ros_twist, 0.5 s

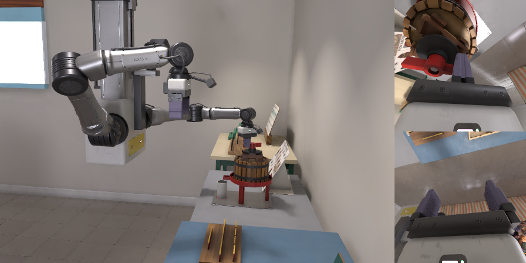R 382 -442 617, 0 0 -100, 0 -100 0, 94. L 580 442 336, 1 -1 -100, -85 -52 0, 0. Base. Camera 605 -1495 749, -15 97 -18, 99 16 2

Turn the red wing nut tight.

right_twist: {linear: {x: 0.000, y: 0.000, z: 0.000}, angular: {x: 0.00, y: 0.00, z: 0.00}}
right_gripper: {position: 0.094}
left_twist: {linear: {x: 0.004, y: -0.021, z: 0.034}, angular: {x: 0.00, y: 0.00, z: 0.00}}
left_gripper: {position: 0.000}
cmd_vel: {linear: {x: 0.000, y: 0.000}, angular: {z: 0.002}}
